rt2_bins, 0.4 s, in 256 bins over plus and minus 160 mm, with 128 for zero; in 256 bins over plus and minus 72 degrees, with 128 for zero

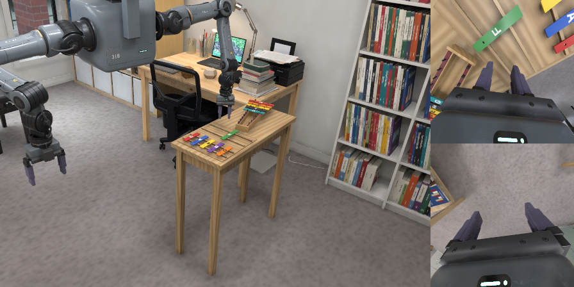R 333 -506 1055, 0 0 -100, 0 100 0, 94. L 153 545 899, 5 -3 -100, -64 -77 -1, 40. Base. Camera 1458 -890 1808, -60 63 -49, 70 71 6

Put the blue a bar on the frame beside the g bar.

0 128 128 128 128 128 128 0 133 41 128 130 131 85 147 128 128 128
